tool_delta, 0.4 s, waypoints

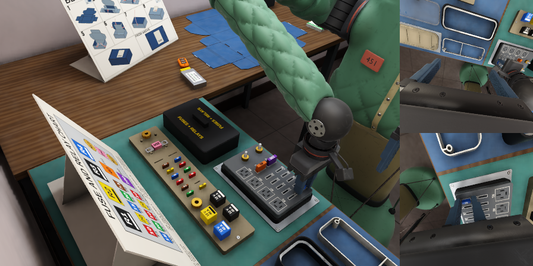R 269 633 512, 0 100 1, -80 0 -60, 24. L 355 407 329, 0 100 0, -62 0 79, 110. Camera 686, 2 68 74, 100 -3 0

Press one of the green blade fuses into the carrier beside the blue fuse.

R472541479 L500500500
